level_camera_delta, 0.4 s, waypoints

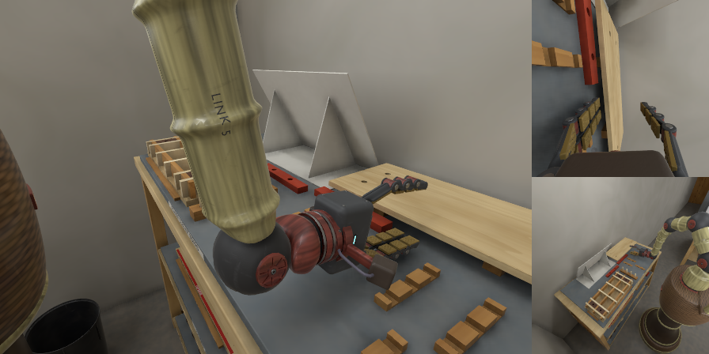R 213 232 393, 84 15 52, 13 -99 7, 81. Base. Camera 321, -1 38 92, 100 3 0

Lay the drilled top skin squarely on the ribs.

R557512529498500500500 B500500500
